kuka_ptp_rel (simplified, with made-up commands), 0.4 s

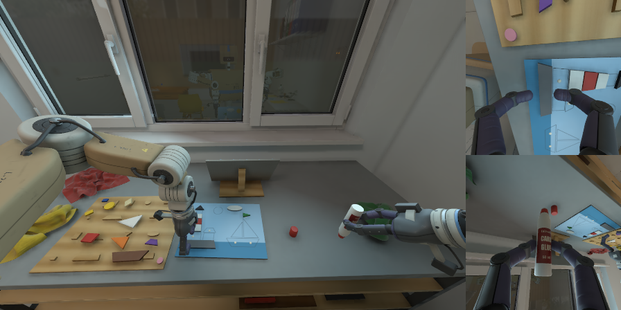R joints 113 65 -103 129 -47 -6 21, 440 -219 193, 50 48 -72, -68 73 1, 19, tips 0 -17 146, 0 18 146. L joints 104 31 -112 112 -71 2 4, 362 227 39, 1 1 -100, 97 24 1, 31, tips 0 24 130, 0 -23 131. Torso joints 416. Base. Head 14 31. Camera 117 20 548, 82 21 -52, 25 -97 0

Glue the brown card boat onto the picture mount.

R: PTP_REL {A1 0.53, A2 -0.03, A3 0.23, A4 -0.04, A5 -0.42, A6 0.46, A7 0.35}
R: GRIP(3.5)
L: PTP_REL {A1 7.54, A2 16.68, A3 -7.05, A4 11.76, A5 1.13, A6 -0.75, A7 -4.70}
L: GRIP(31.3)
SET_torso({t1 -3.1})
